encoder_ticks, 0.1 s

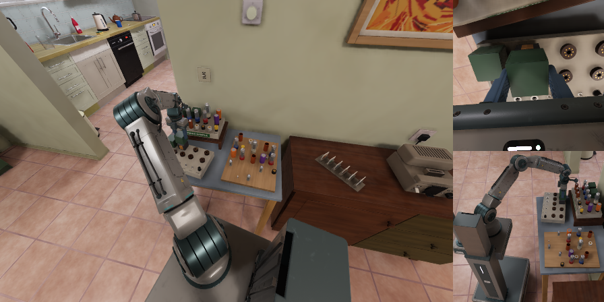R joints 30 54 -33 73 31 61 21, 480 -468 143, 0 0 -100, -100 -5 0, 53. Torso joints 540. Base. Head -67 47. Camera -45 77 772, 27 -63 -73, -92 -40 0
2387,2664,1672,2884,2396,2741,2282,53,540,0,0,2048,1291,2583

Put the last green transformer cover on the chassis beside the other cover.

2386,2677,1674,2886,2399,2727,2286,43,540,0,0,2048,1292,2583
